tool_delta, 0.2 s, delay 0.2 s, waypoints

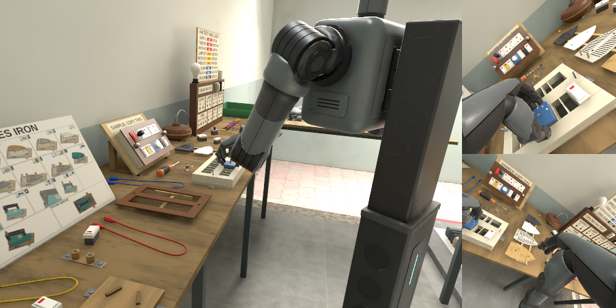R 227 232 1362, 1 100 -1, -88 2 47, 96, tips 17 -13 122, 29 106 123, 6 107 125, -18 107 121. L 19 400 1168, -2 100 1, 96 2 -28, 43, tips 16 -16 124, 26 -75 125, 6 -75 125, -14 -43 56. Base. Camera 463, 2 30 95, 100 -6 0

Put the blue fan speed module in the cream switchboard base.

R500499500500499498500t500500500i500500500m500500500r500500500 L500500493500499499512t500506500i501493500m500492500r500501504 B500500500
